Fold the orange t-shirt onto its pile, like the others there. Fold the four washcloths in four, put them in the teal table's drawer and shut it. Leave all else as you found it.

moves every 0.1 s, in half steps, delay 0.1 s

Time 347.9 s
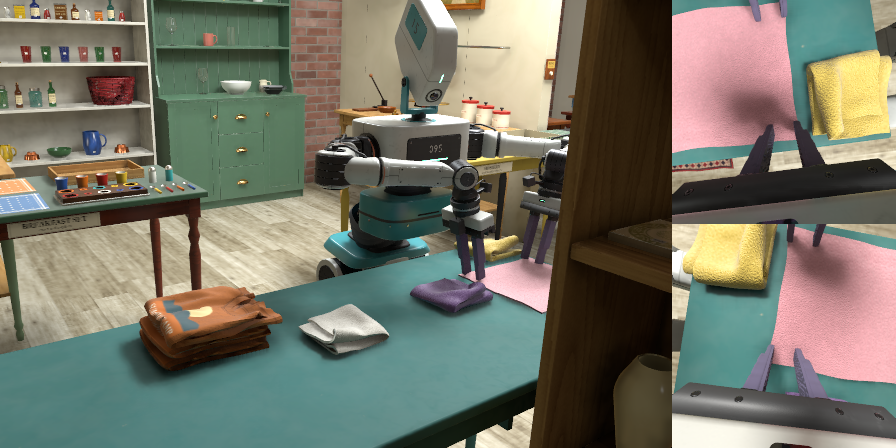C517 R588640611521597513555499417036e500571594 L633640640480597486444500583036e682579715

R489504517 L490504515
R491500513 L491500513
R495496506 L496494507
R497486501 L499486502
R500478500 L500478500
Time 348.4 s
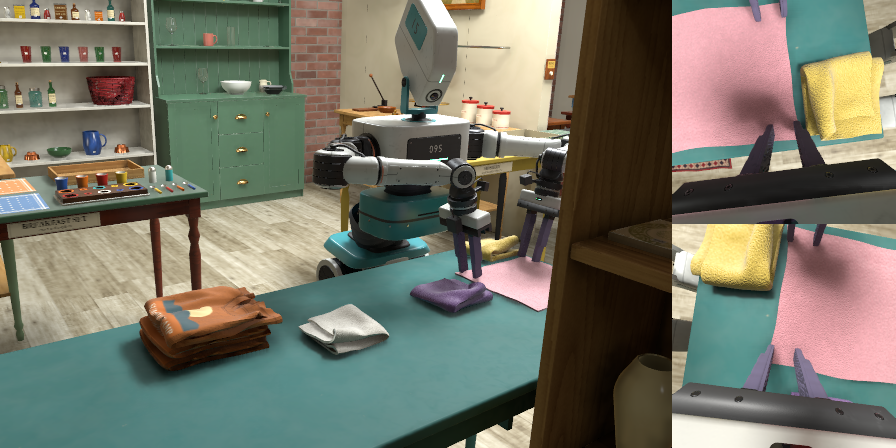C517 R587640614520597513556500417036e499571594 L632639642480597487444500583036e682579716

R501482498 L500482500
hold
hold
hold
hold
R516480477 L514480476
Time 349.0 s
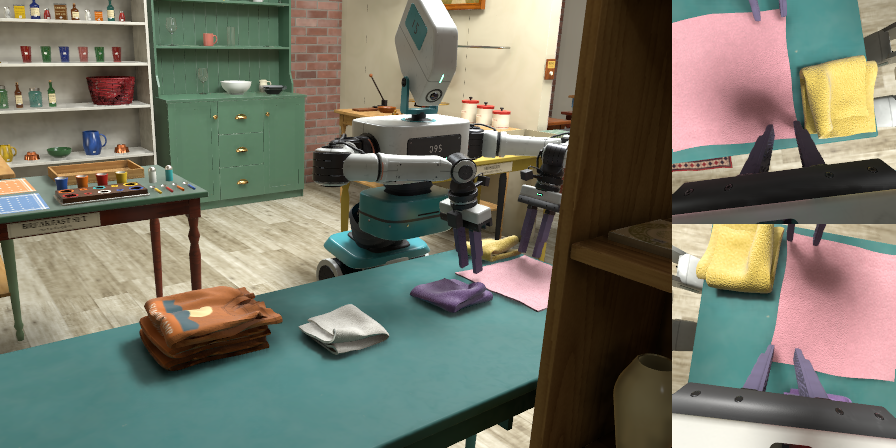C517 R587637614520597513556500417036e499569594 L632636642480597487444500583036e682577716

R531464451 L531464451
R539468434503500499500 L540470437501500503500
R541484431504500500500 L541484433
R542492427 L544492428501500503500
R544496424502500501500e555498500 L546494424
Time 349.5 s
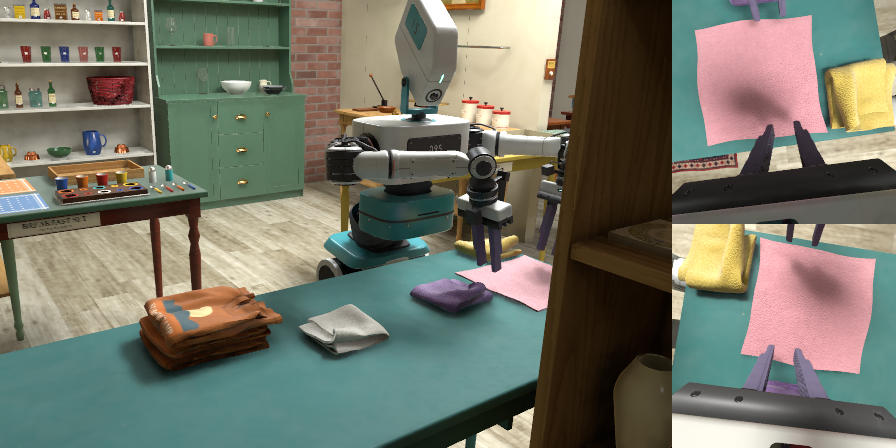C517 R596630599520597516556502417036e506568594 L641630628478597488445498583036e680575708

R544498424502500501500e561500503 L548496425502500501500
R546498424e564502507 L548498425
R545504426503500499500e575504510 L548506425499500502500
R543510430e580510515 L546510429
R535514442501502498500 L537514442499498502500
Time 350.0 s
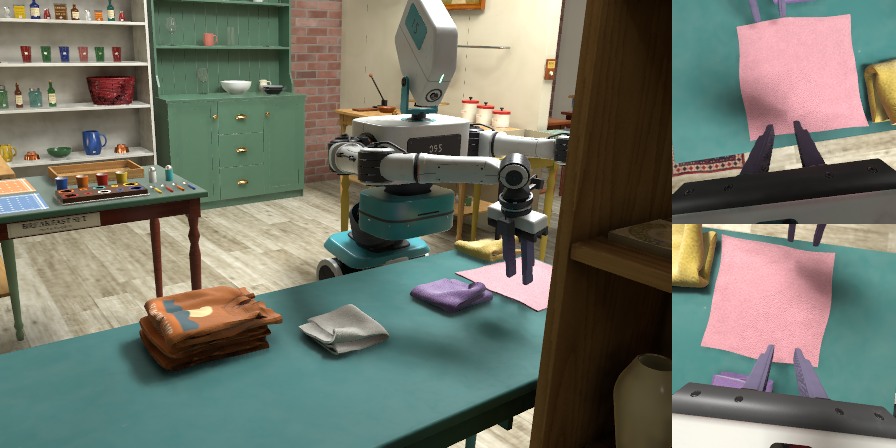C517 R608630579519596519556505417036e524569596 L654630608475596489445495583036e670574691

R526514455500502500500 L528514456
R522514460 L525514463
R521512466500500500500 L523514467
R512508479 L512508479
L504502491
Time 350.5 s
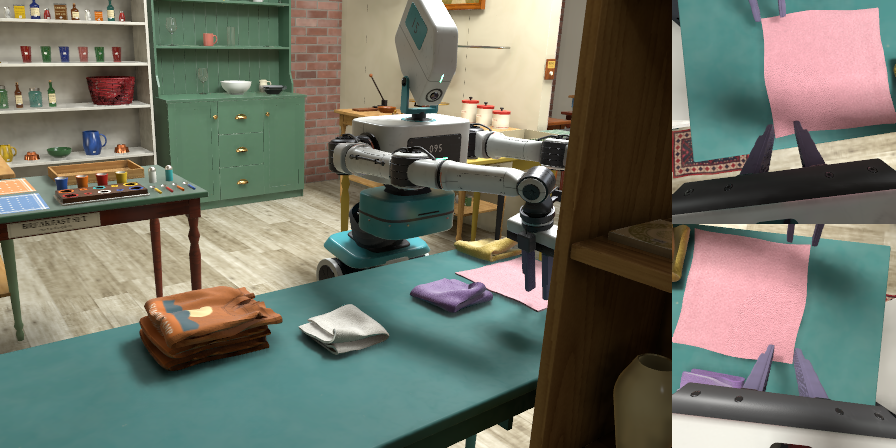C517 R615634568519596521556507417036e544572602 L661634597474596489444494583036e655574677

hold
L501500498500500500500
hold
hold
R500508500 L500508500
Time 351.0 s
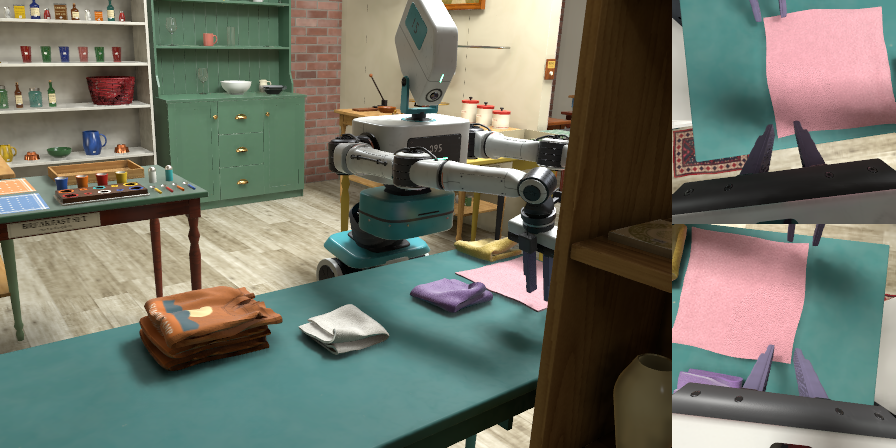C517 R615634568519596520556506417036e545572603 L661634597474596489444495583036e652574675

R500518500 L500518500
R500524500 L500524500
R500520500 L500522500
R500518500 L500518500
R500518500 L501516498
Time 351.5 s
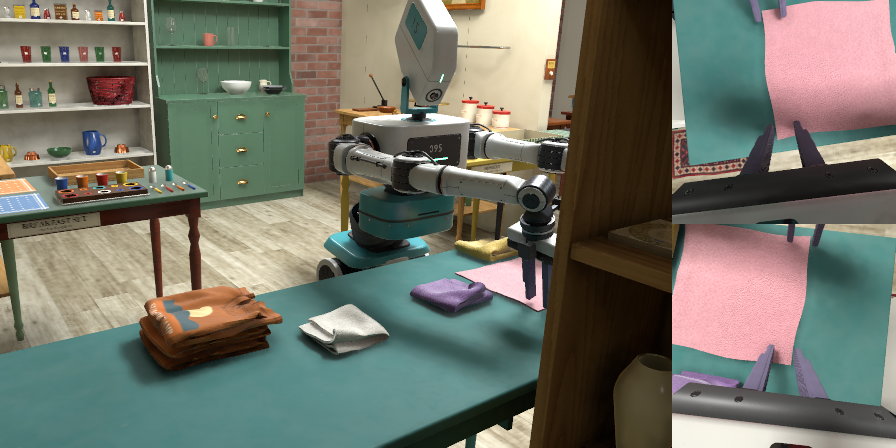C517 R615638568520596520555506417036e545574603 L661638597474596489444495583036e653576675

R500514500 L499512497
R500508500 L498508499
R500504500 L500506500
R500506500
hold
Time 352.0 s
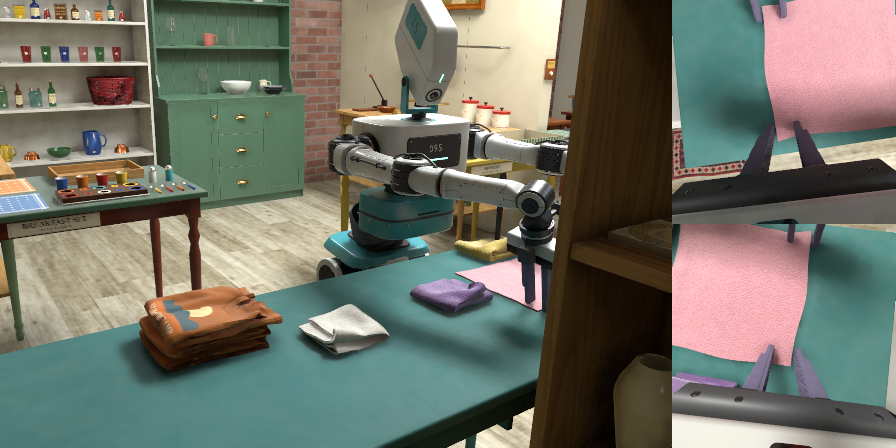C517 R615640568520596520555506417036e545576603 L661640597474596489444495583036e653578675

hold
R498504504500500500493 L498504504500500500493
R494504508 L496504509
R492504512500500500493 L494504513500500500493
R493506510500500500493 L492504512
R494506508 L494506508500500500493
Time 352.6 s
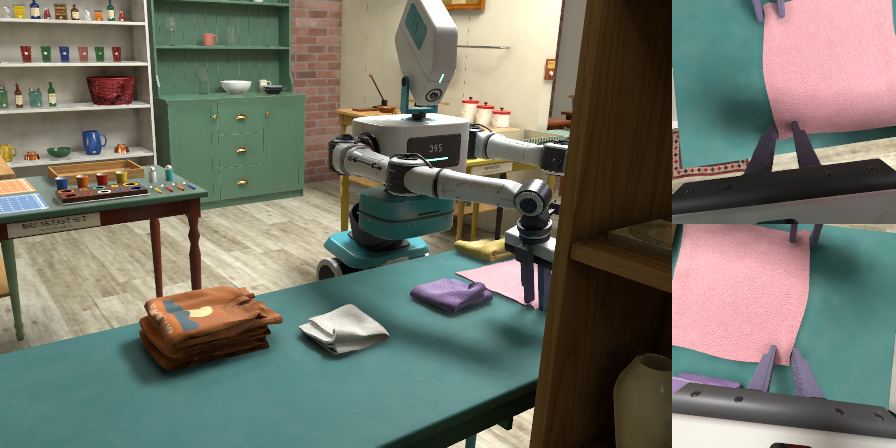C517 R614641569520596520556506417029e541576601 L660640598475596489444495583029e657578678

R495506506500500500493 L496506507
L497506505502500501493
R499506502500500500494
R500506500 L500506500500500500494
R501506498500500500497
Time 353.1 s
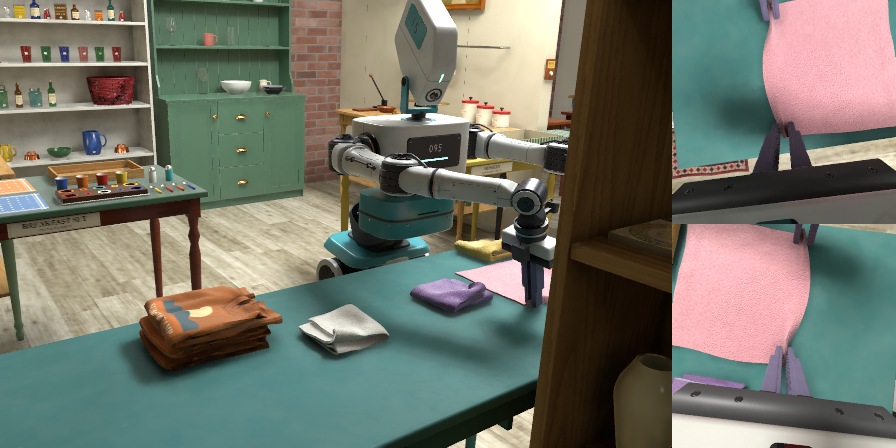C517 R613640571520596520556506417008e538576599 L659640600475596489444495583015e660578680

L501506498500500500497
hold
hold
R500486500496500498497 L499484502496500498500
R498464504491500496500 L497464505493500496497
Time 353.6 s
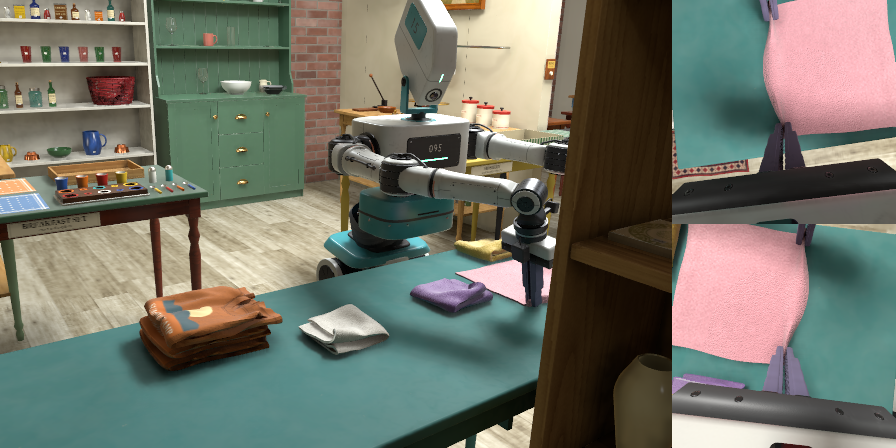C517 R613640571520596520556506417004e538576599 L659640600474596489444495583005e660578680

R496450509490500493500 L495450511491500496500
R493450514492500494500 L490450515491500496500
R489456519493500492500 L488456521491500496500
R486458524493500492500 L486460524490500497500
R481462529493500492500 L483464530488500497500
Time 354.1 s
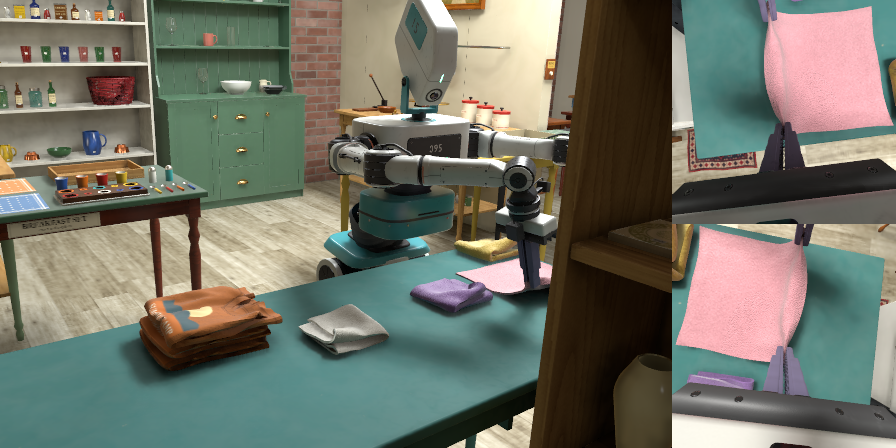C517 R612629574525596512556496417004e526569596 L657629603479596481445504583004e669574690

R482468531491500491500 L482468531488500497500
R479474534492498489500 L479472534488500497500
R478476536492498489500 L478476536486502497500
R477482538492500489500 L477482538486502497500e528492556
R476488540490500488500e440492504 L476490540486502497500
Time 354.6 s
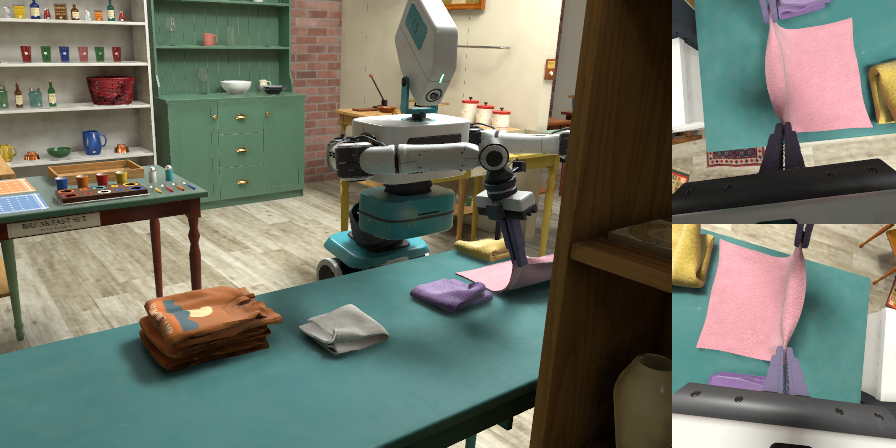C517 R606621582534594505555484418004e510566594 L652620612483594470445516582004e678572704

R474496539491498487500e439496506 L475496541486502497500
R475500541491498487500 L475500541484502497500
R475502541491498487500 L476502540484502497500
R476504540490498488500 L476504540484502497500
R477510538490496488500 L476510540484502497500
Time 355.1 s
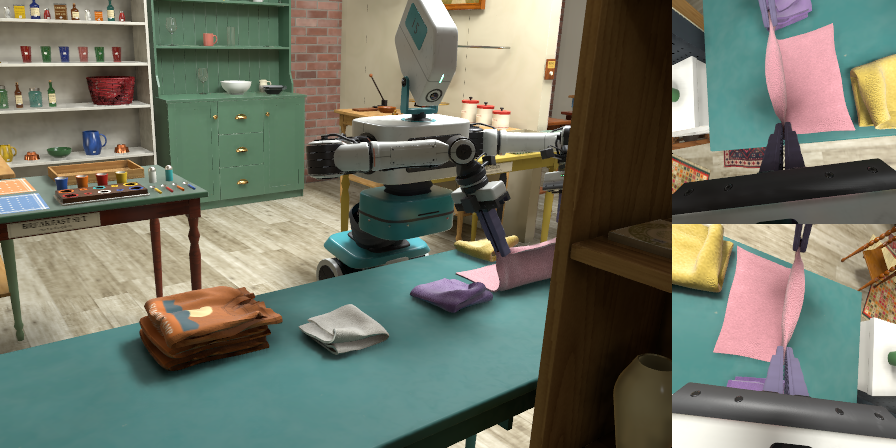C517 R599619593545589496553470420004e494566595 L645619622486589457447530579004e683573720

R477514538491496487500 L477514538484502497500
R478522536489498486500 L478522536486502497500
R480528532488498488500 L479528534486502497500
R481530531490496488500 L482530531484504497500
R481532529493496488500 L483532530487504496500
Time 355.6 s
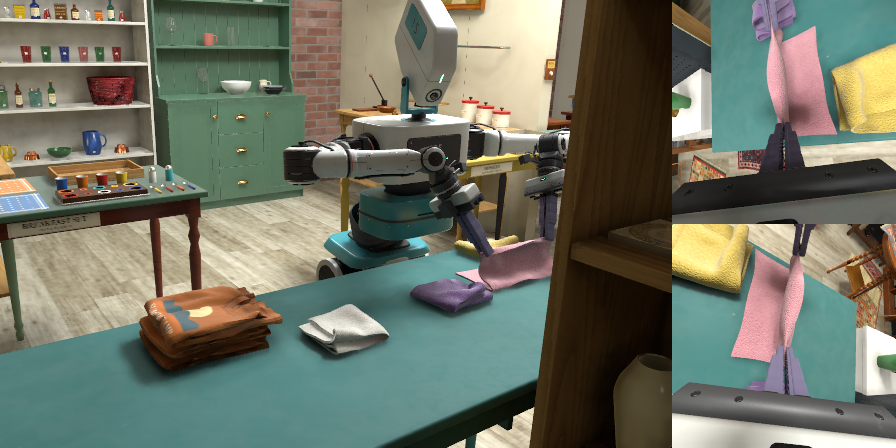C517 R593624603556582489550456425004e481570598 L638624632488582444450543575004e686577734

R484536528493498488500 L484536528488504497500
R486534524494498490500 L486536524487502498500
R490522515495498496500 L492522516
hold
hold
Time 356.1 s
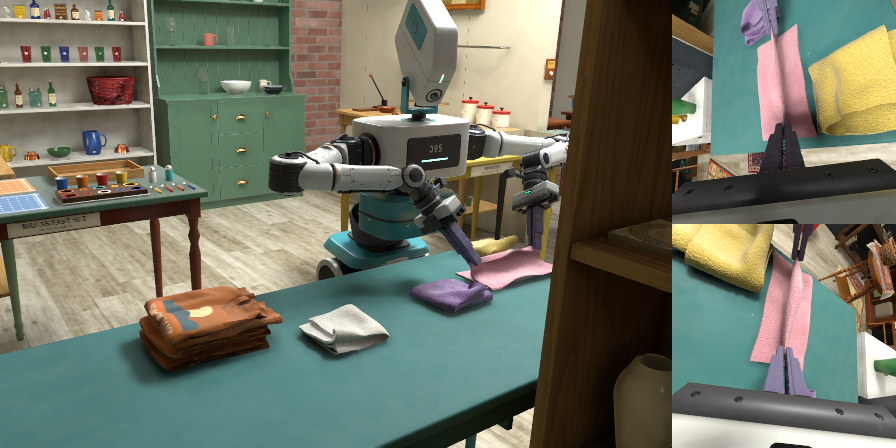C517 R589632610564576486547447429004e473576601 L634632639488575435453553570004e685582744

hold
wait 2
L500500500
R501498498
hold
L500500500498500499500
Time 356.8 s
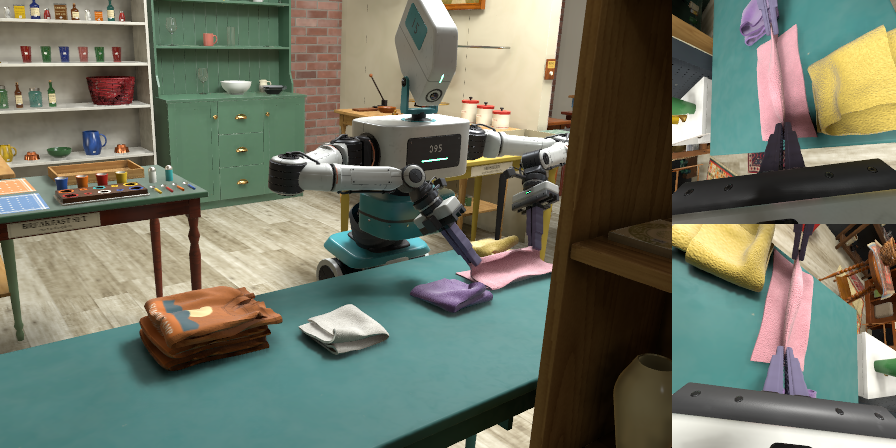C517 R589632610563576486547447429004e473576601 L634632639488576436452553571004e685582744

hold
hold
R496510505497500496500 L496508509498502499500
R493518510498498495500 L490516515496502500500
R492516512498498495500 L490516515
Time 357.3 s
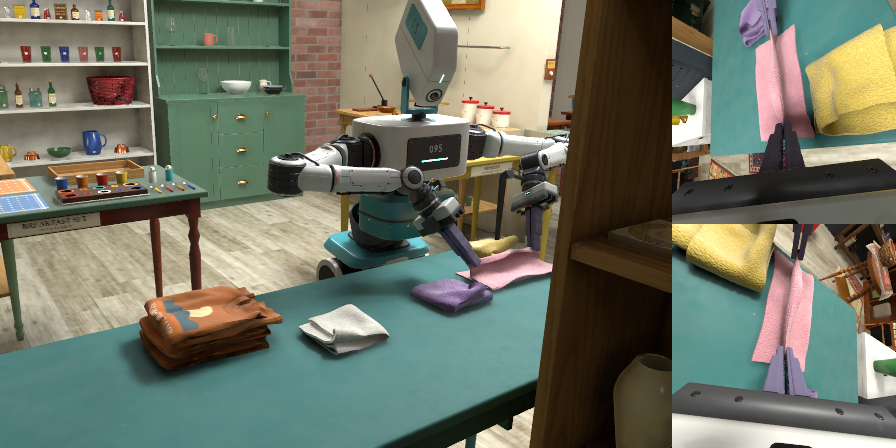C517 R589634610565575486547446430004e473577602 L634633640488575435453554570004e685583745

R495510511 L493512510
R496508505 L497508505
hold
R500500500
hold
R500498500500500500524 L500498500500500500524
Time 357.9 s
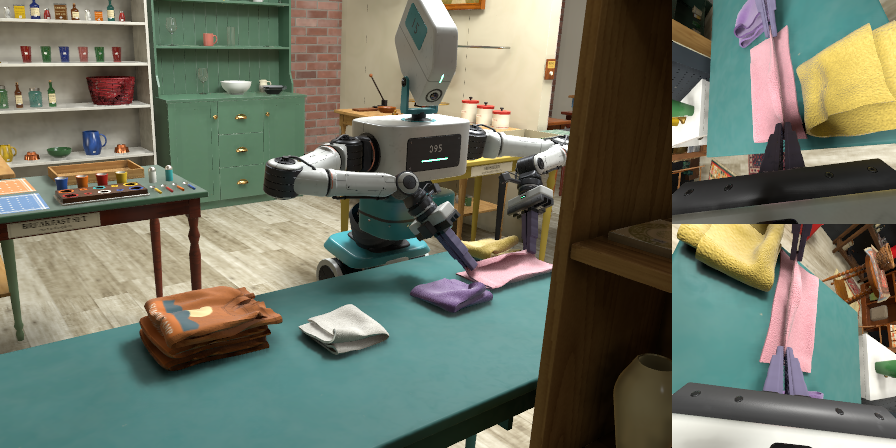C517 R588636612566574486547445430004e471579603 L632636642488574434453554570004e685584747

hold
hold
hold
hold
hold
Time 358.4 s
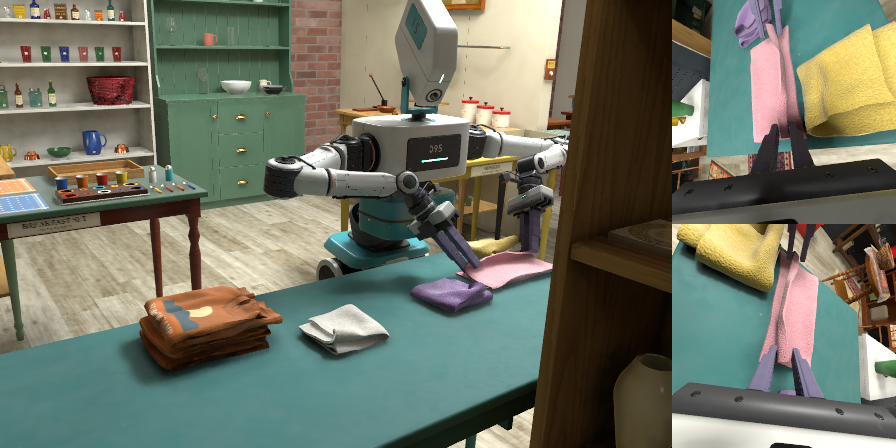C517 R588636612566574486547445430028e471579603 L632635642488574434453554570028e685584747

hold
hold
R500498500 L502498501
R495494502502500501500 L502494505
R492488503505500503500 L500488509504500502500
R487480505508500506500 L502480514508500506500
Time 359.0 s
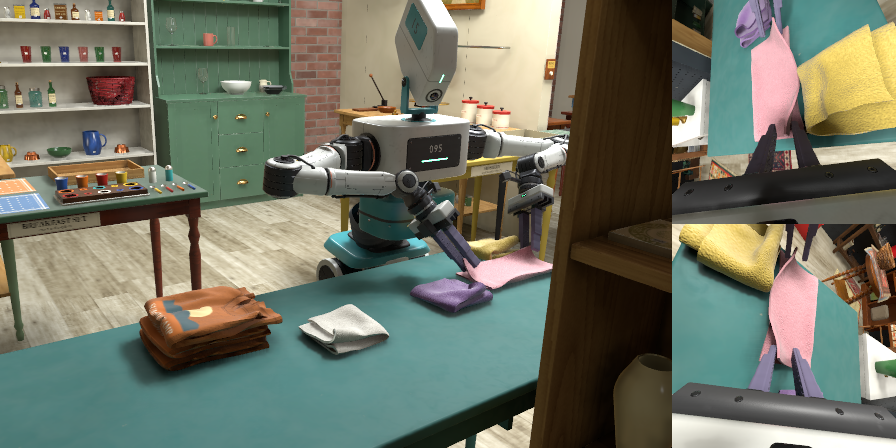C517 R587635612565574487547446430028e470578603 L633635643488574434453554570028e685584748

R483472503513500509500e494472504 L506472516513500509500e501492507
R486462502519500511500e495478502 L505464513519500511500e503470495
R488460501520500514500e511476496 L502460510522502513500
R494474504513500509500e511480496 L500470504513500509500
hold
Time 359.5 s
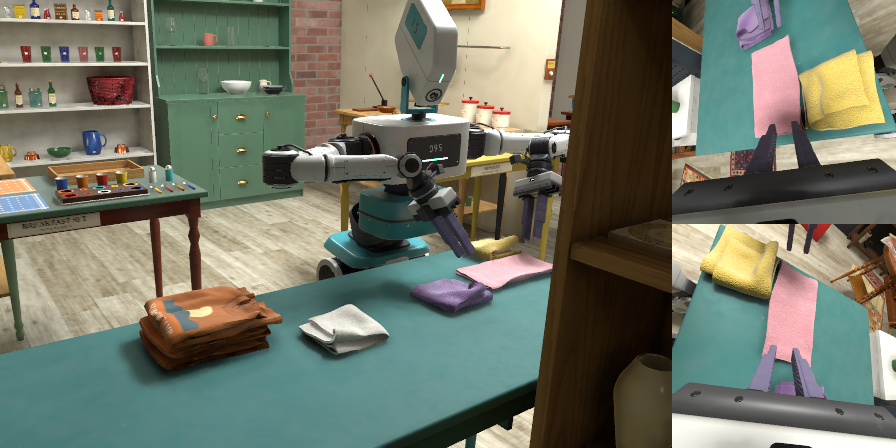C517 R583626613558582497551461423028e470573603 L633626646480582446449538577028e685578747

hold
hold
hold
hold
R483488489505500504508 L495490493509488504512
R465476476507502508500 L488478483515476510500
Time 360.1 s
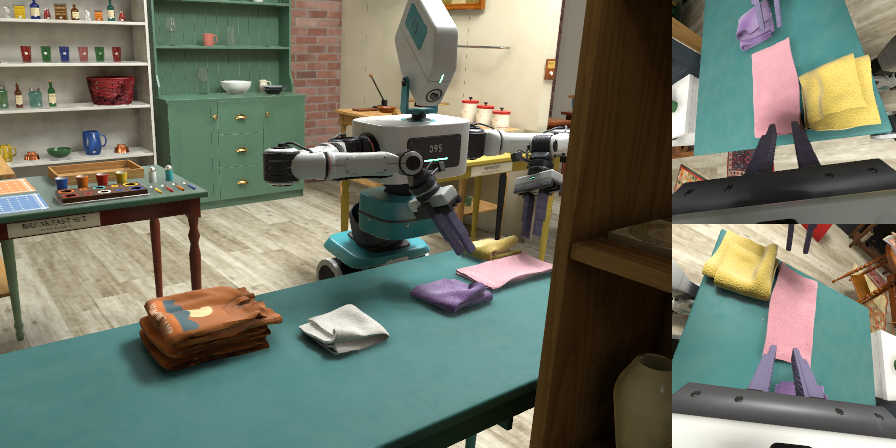C517 R583625613557582499552463423028e470572603 L633625646480582447447537577028e685577747

R457472470509504509500 L484474479517470511500
R458474473508504511500 L483478480520470510500
R460476474508502511500 L482480478520470510500
R461478474509502509500 L480480477517470511500
R463480475509504509500 L477484478517470511500
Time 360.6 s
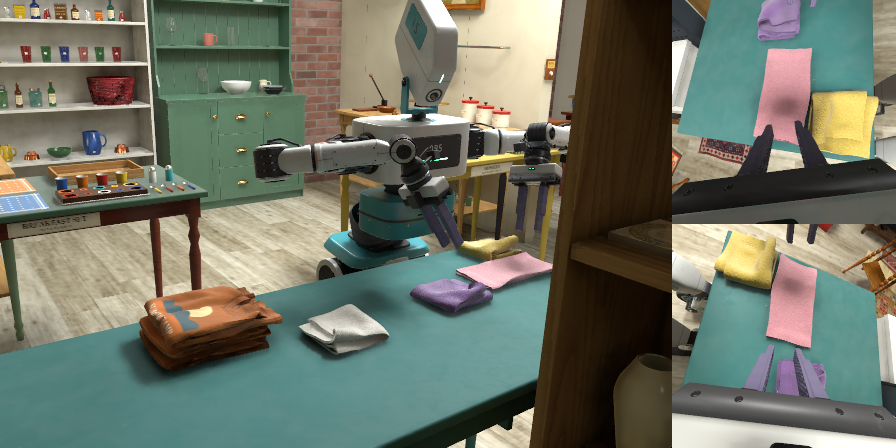C517 R572618605550587504552474419036e464570607 L629619640484589457425518563040e685572730

R465482476506504510500 L477488478517470511500
R468486475506502510500 L477494475518470509500
R469488476507502508500 L477498475516470508500
R471492477505502507500 L475500474515468505500e474474443
R475492479502500505500 L476500472514466503500
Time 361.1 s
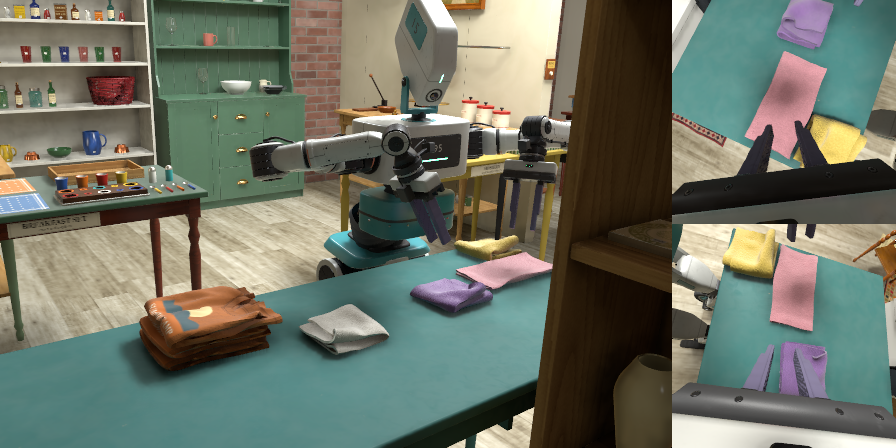C517 R563614599543590509552483416036e462570608 L622617634487594467409501540040e681568713

R477492478500500504500 L475502470513466500500
R477494478500500504500 L472504471514468498500
R479496479500500504500 L470504470514468498500
R479496479500500504500 L468504469513466500500
R480494477500500504500 L467504468513466500500
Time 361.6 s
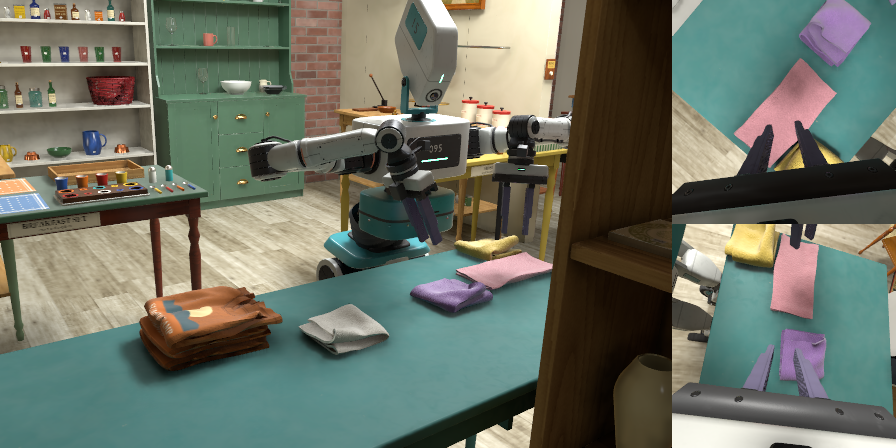C517 R557612593539592509553486416036e462570609 L615618626496598478400498510040e671561696

R482494478500500504500 L465504467513468500500
R482496478500500504500e505490498 L462506468515468501500
R482496478500500504500 L460506467515466501500
R480496477500498504500 L459506466513466500500
R478496476502498505500 L459508466512468497500
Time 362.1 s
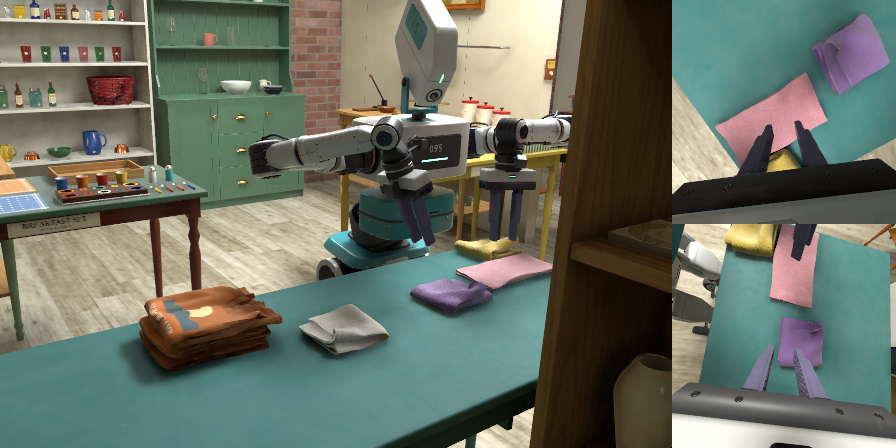C517 R552611586535593510553488416036e462569609 L605619616500600492403498477040e656559680

R479496474502500505500 L457518465510468494500
R479496474500500504500 L453530464509468491500
R479494474497500505500 L449542464510468489500
R481494475 L450546466508470488500
R488496483499500502500 L469530481504482491500
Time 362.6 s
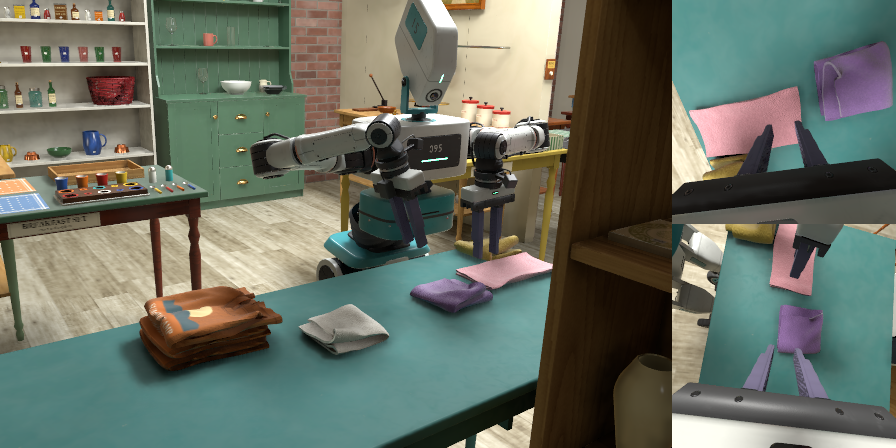C517 R546609579531594510554491417036e463568608 L592627607507600505414509449040e633561666

L490510493499494497500
hold
L501500498
hold
hold
L500514500
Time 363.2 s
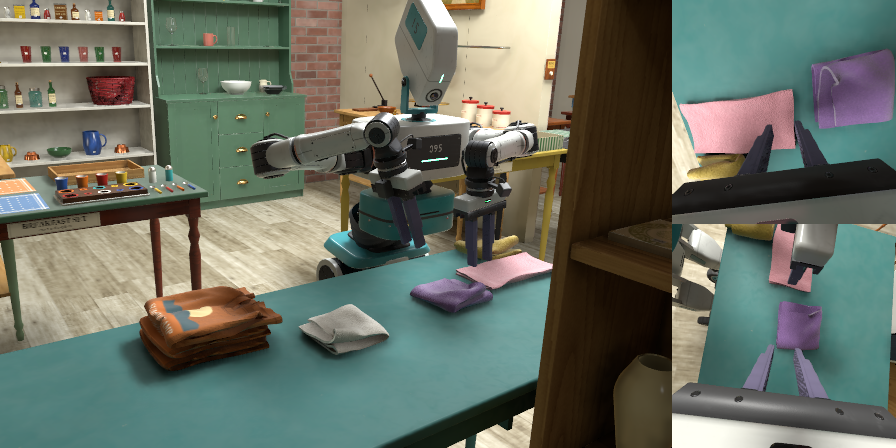C517 R545609578531595510554491417036e463568608 L590629605509599506417511445040e625563664

L498530499
L499536497
L501534498
L500532500
L500528500
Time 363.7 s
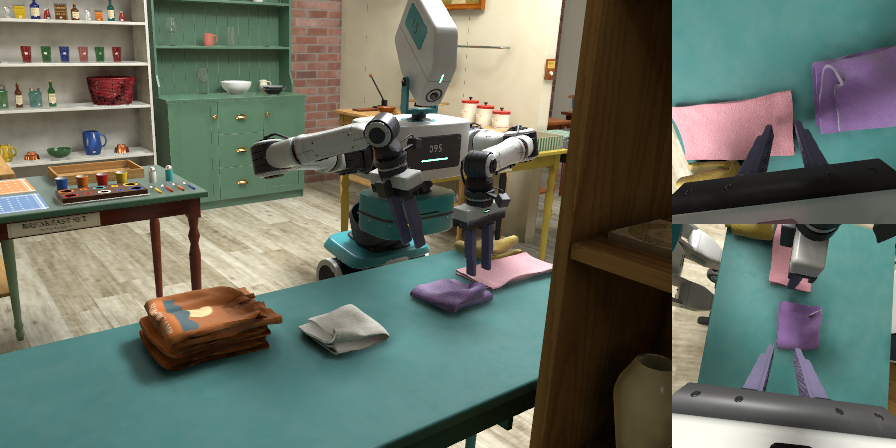C517 R545609578531595510554491417036e463568608 L590636605509599506417511445040e625567663

L501520498
L498514499
L500508500
L500506500
hold
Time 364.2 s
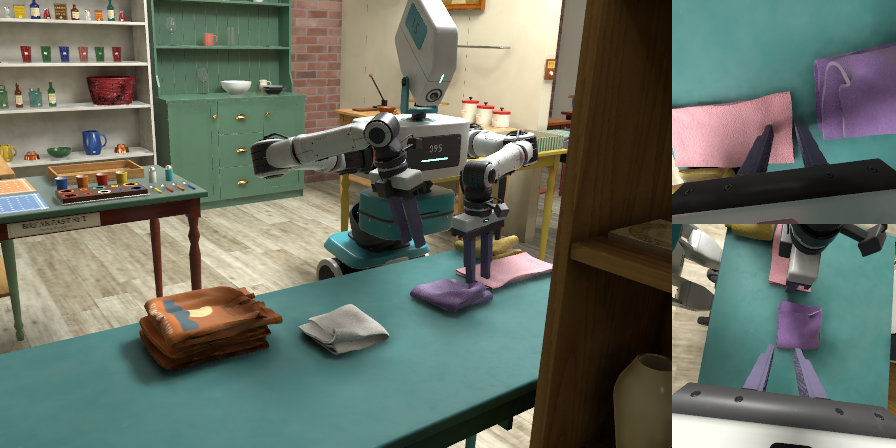C517 R545609578531595510554491417036e463568608 L590641605509599506417511445040e625569663

hold
L505504503500500500493
L508504506
L513504509502500501493
L514504507
L513504506
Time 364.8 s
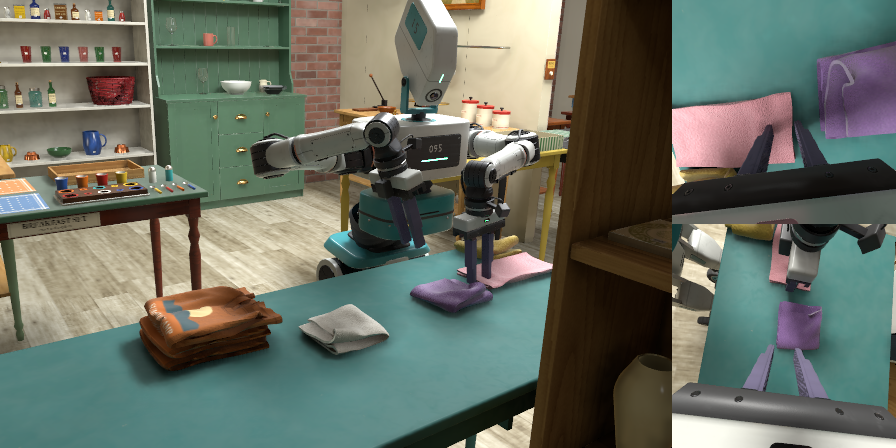C517 R545609578531595510554491417036e463568608 L591641605509599506417511445040e627569663

L509504504500500500493
hold
L504506502500500500493
hold
L500506500500500500493
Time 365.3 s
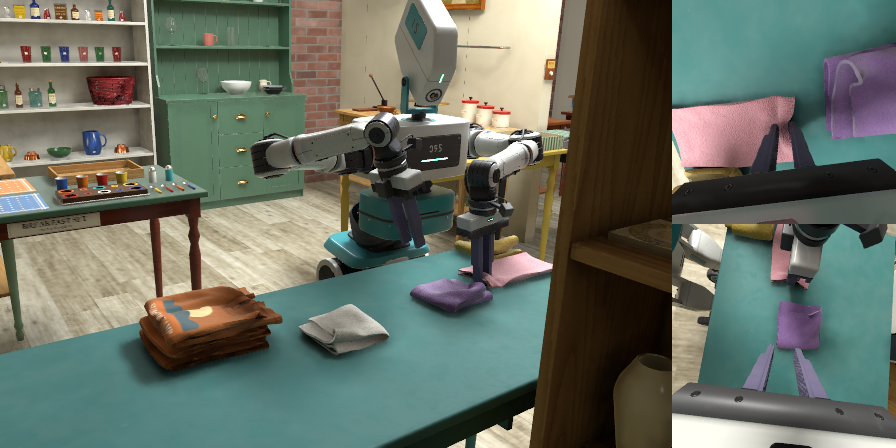C517 R545609578531595510554491417036e463568608 L593641606509599506417511445020e629569664

hold
L500506500500500500494
L499502502499500502500
L505486504496500507496
L513466509494500513500
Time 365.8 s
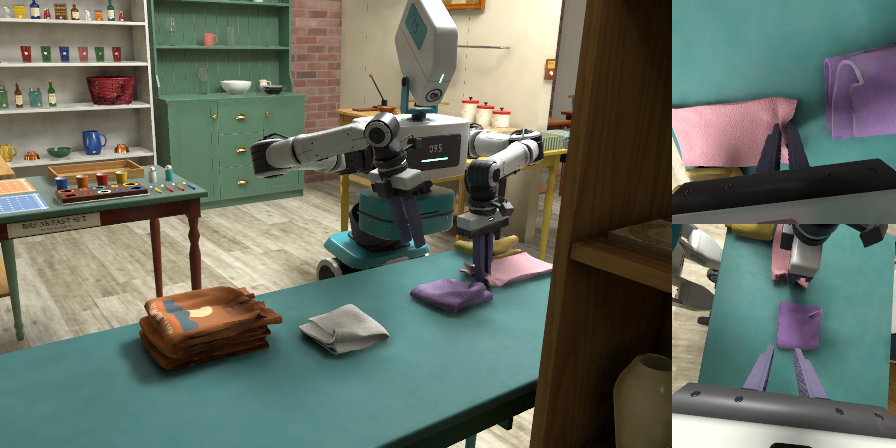C517 R545609578531595510554491417036e463568608 L593640607510599506417511445011e629569664

R500500500 L521456512490500515497
L521456512490500515500
L522460513490500515500
L524464514492500516500
L528466516492500516500
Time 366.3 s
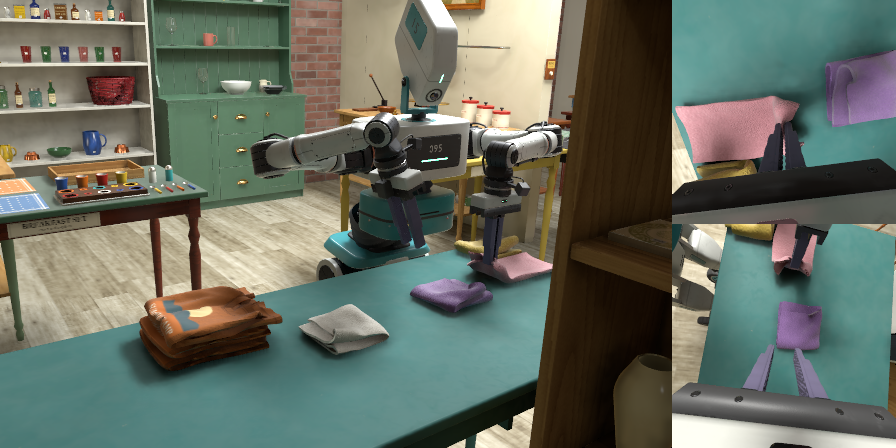C517 R545609578531595510554491417036e463568608 L598630610497600497417496445005e645564671

L529468519491500513500
L531472519491500513500
L533474518492500516500
L533480518492500516500
L534484521492500516500
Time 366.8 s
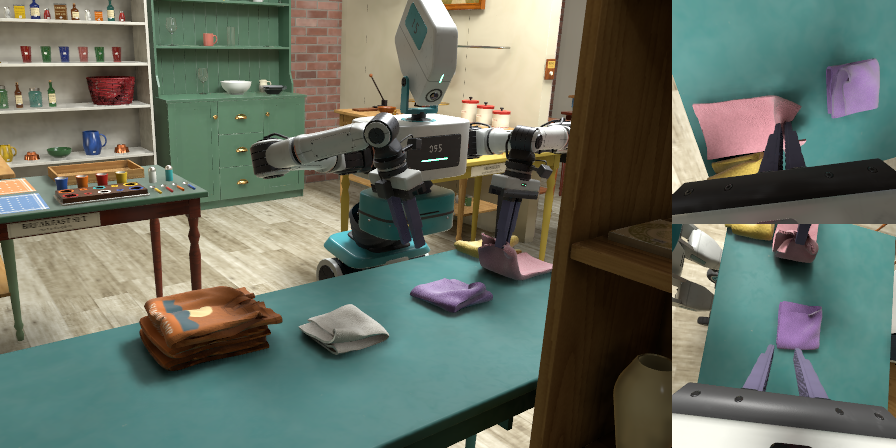C517 R545609578531595510554491417036e463568608 L606622615484598488418480446005e661564683

L534488521490500515500
L536490522490500515500
L536496522491500513500
L536500522493500514500
L535504519492500516500
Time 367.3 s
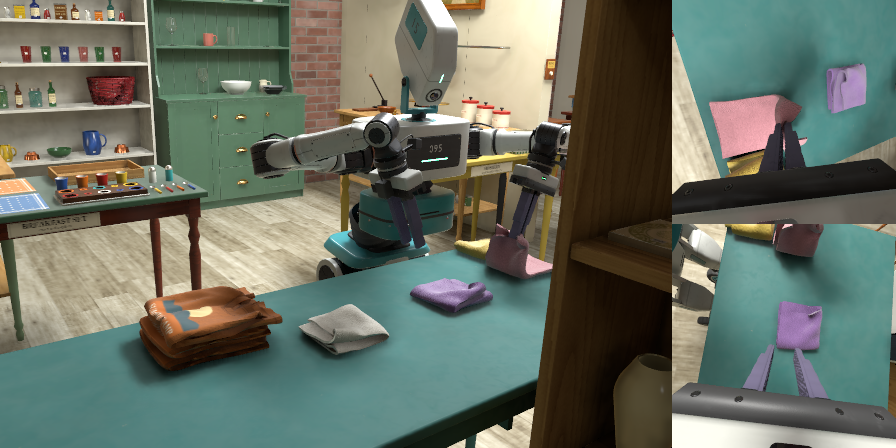C517 R545609578531595510554491417036e463568608 L615619621471593480422464448005e674568698

L535508519492500516500
L532512520490500515500
L532516520490500515500
L531518519490500515500
L530522517490500515500
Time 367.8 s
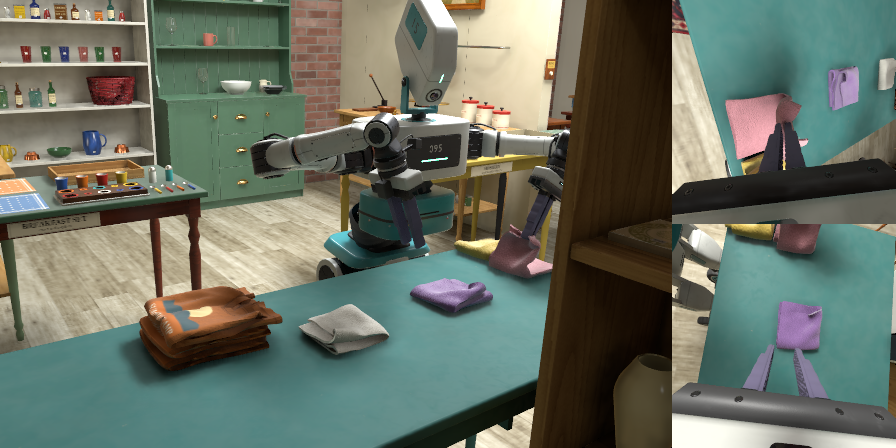C517 R545609578531595510554491417036e463568608 L625621626458586472428449452005e682577714

L528526516490500515500
L526526515490500515500
L524530514490500515500
L522532513492500516500
L519532511491500513500
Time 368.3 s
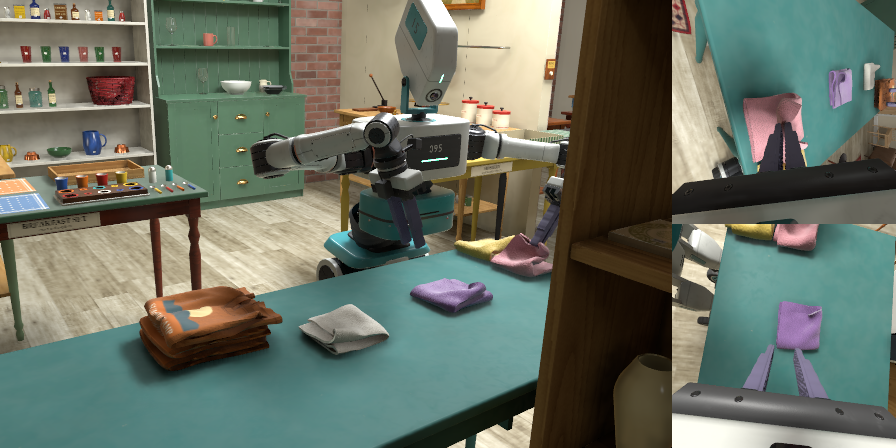C517 R545609578531595510554491417036e463568608 L632628631447577464436436457005e685585728

L515530510491500513500
L510520507
L505508503498500504500
L501500498
hold
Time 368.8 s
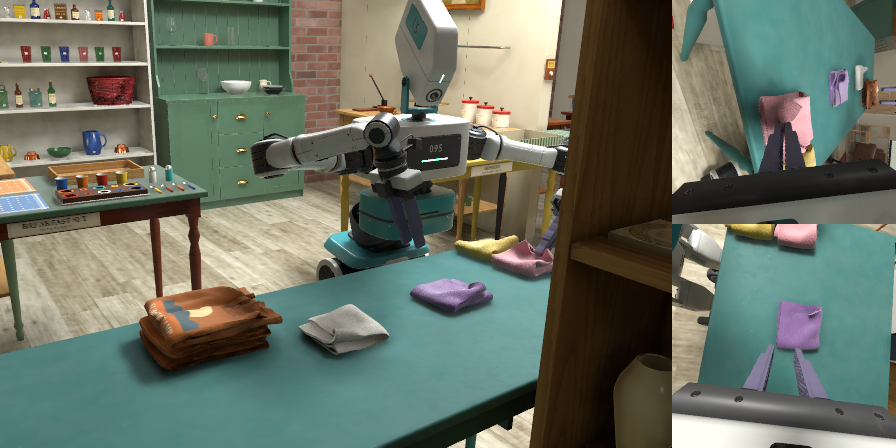C517 R545609578531595510554491417036e463568608 L636634633440569460442428461005e685590735

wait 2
L498498499500500500531
L498496499
L500494500
L500492500
L503490504
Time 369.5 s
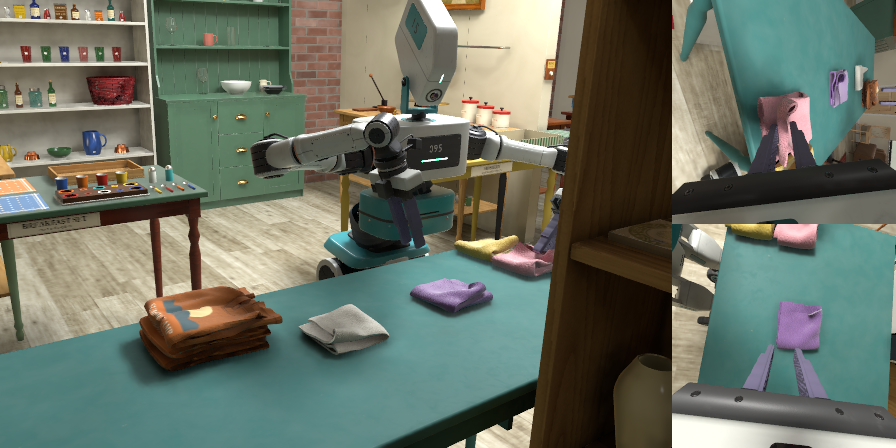C517 R545609578531595510554491417036e463568608 L635633633440570460442428461033e685590734

L506488505
L516482508
L523476511
L526470515504500493500
L526466515509502487500
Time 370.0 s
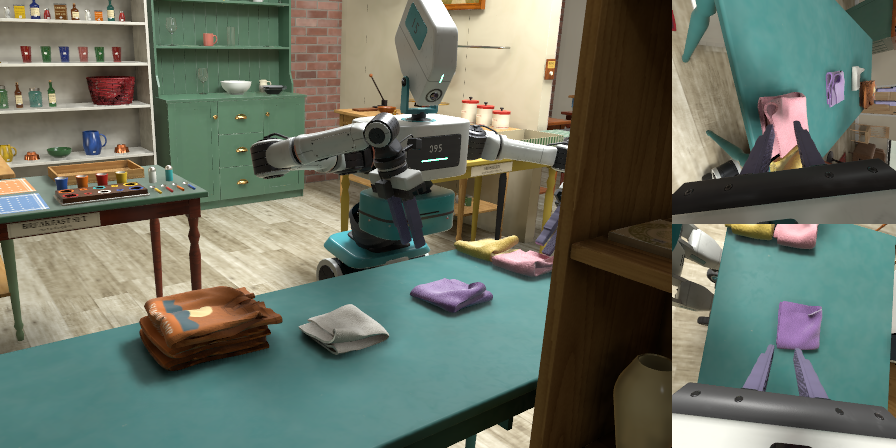C517 R545609578531595510554491417036e463568608 L639629635440570460442428461036e685588737

L520466510510504485500
L512470503510508485500
L508474502510510485500e500468469
L509474500510510485500e498468468
L507472499509512482500
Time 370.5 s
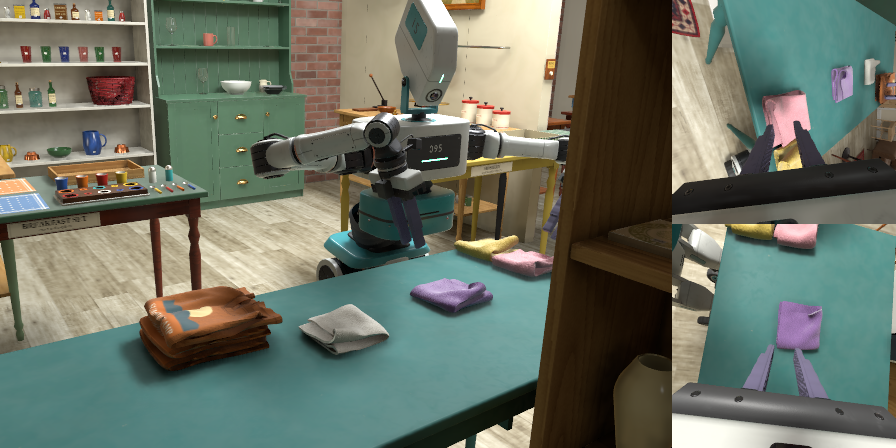C517 R545609578531595510554491417036e463568608 L643621637449580469431440459036e685581732

L504474497509516482500
L501476498508518484500
L501476498507518486500
L501484498505512489500
hold
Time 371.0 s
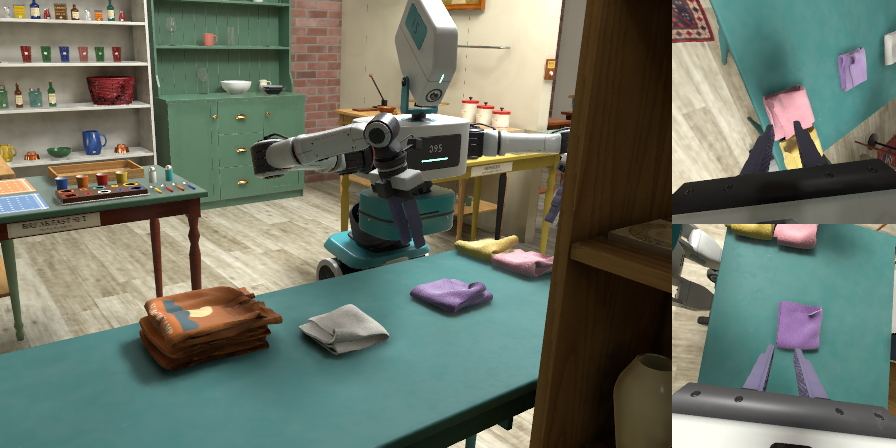C517 R545609578531595510554491417036e463568608 L644613637458589482418454466036e683574720

hold
hold
B500500501
L500500500 B499500506
B498500512
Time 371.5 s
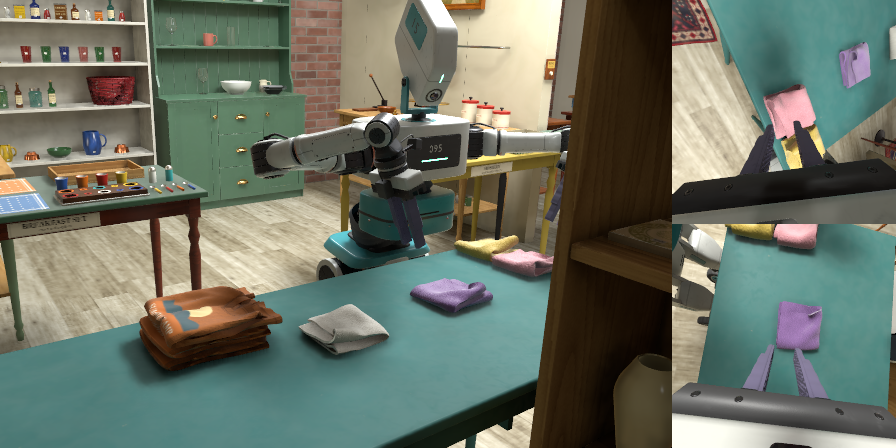C517 R545609578531595510555491417036e463568608 L645613637459590484416456467036e683573719

B497500519
B496500525
R502500501 B495500531
B494500537
L502500501 B493500543
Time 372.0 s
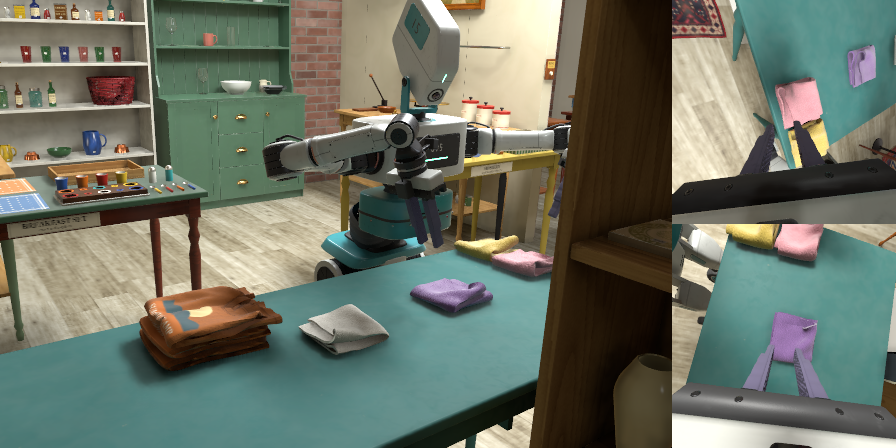C517 R557609580530595513562491422036e471568603 L650613648461590480420456459036e681573731

B492499548
B491499553
R500500500 L499500502 B490500558
B489500563
L501500503500498500500 B489499567
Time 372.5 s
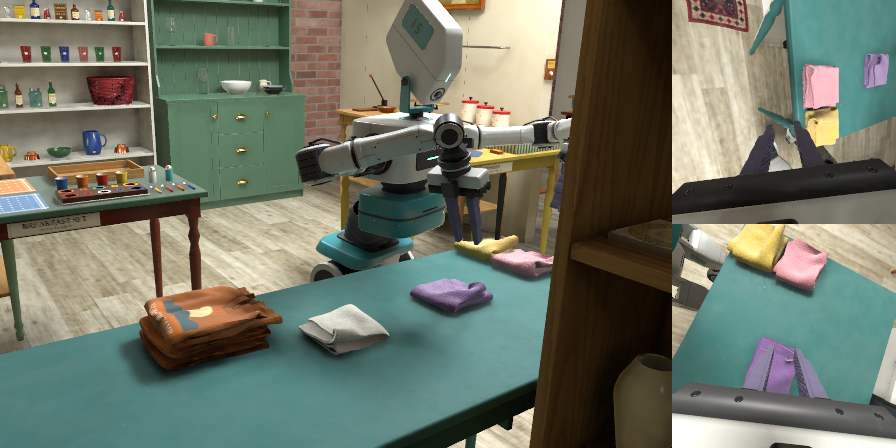C517 R581609587526595519576491436036e491568593 L659613673466590473430456444036e673573759

R500500500 B488499570
B488499574
B487499577
R502500501 B487499580
B486499581
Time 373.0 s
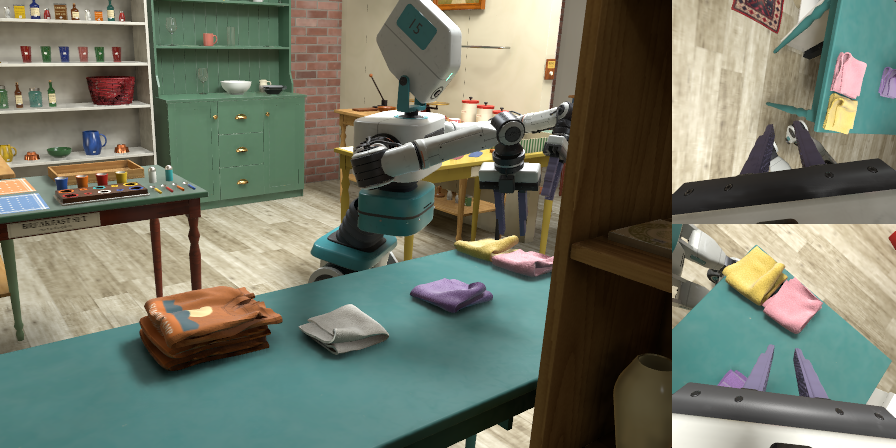C517 R610609605520595525591491459036e522568586 L662613709475590464448456426036e652573795

B486499583
B486499584
B486499585
B486499585
B486499584
